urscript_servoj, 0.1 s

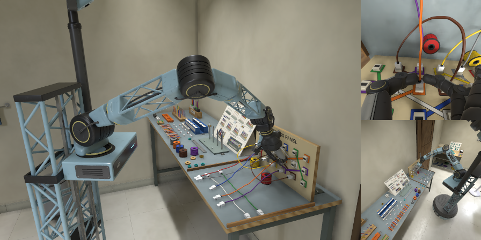R joints 19 62 54 90 -72 37 -53, 873 243 124, 36 20 -91, -44 90 2, 8, tips 0 -18 158, 30 125 157, 0 14 160, -30 123 159. Torso joints 566. Base. Camera 555 -997 719, -12 95 -29, 99 11 -4
servoj([0.3296, 1.0826, 0.9439, 1.5763, -1.2626, 0.6511, -0.9213])
rq_move(241)
set_thumb([0.000, -0.018, 0.158])
set_index([0.030, 0.125, 0.157])
set_middle([0.000, 0.014, 0.160])
set_ring([-0.030, 0.123, 0.159])
set_torso([0.566])
set_base([0.000, 0.000, 0.0000])

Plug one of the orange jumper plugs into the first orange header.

servoj([0.3272, 1.0853, 0.9440, 1.5707, -1.2606, 0.6532, -0.9245])
rq_move(254)
set_thumb([0.000, -0.014, 0.158])
set_middle([0.000, 0.009, 0.160])
set_ring([-0.030, 0.125, 0.157])
set_base([0.000, 0.000, 0.0001])
